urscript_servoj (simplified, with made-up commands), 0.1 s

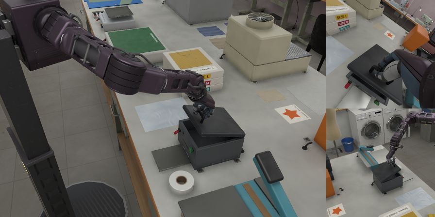R joints 45 89 -72 97 84 -32 30, 417 -435 202, -7 26 -96, 96 -25 -14, 2, tips 13 32 104, 18 46 105, 3 47 105, -11 46 103, -24 47 92. Torso joints 889. Camera -199 -997 853, 49 62 -61, 78 -62 0
servoj([0.7822, 1.5550, -1.2481, 1.6872, 1.4580, -0.5641, 0.5221])
rq_move(248)
set_thumb([0.013, 0.032, 0.104])
set_index([0.018, 0.046, 0.105])
set_middle([0.003, 0.047, 0.105])
set_ring([-0.011, 0.046, 0.103])
set_little([-0.024, 0.047, 0.092])
set_torso([0.889])

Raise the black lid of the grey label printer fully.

servoj([0.7831, 1.5547, -1.2470, 1.6888, 1.4564, -0.5660, 0.5245])
rq_move(243)
set_thumb([0.013, 0.031, 0.104])
set_index([0.018, 0.048, 0.105])
set_middle([0.003, 0.048, 0.105])
set_ring([-0.010, 0.048, 0.102])
set_little([-0.023, 0.049, 0.092])
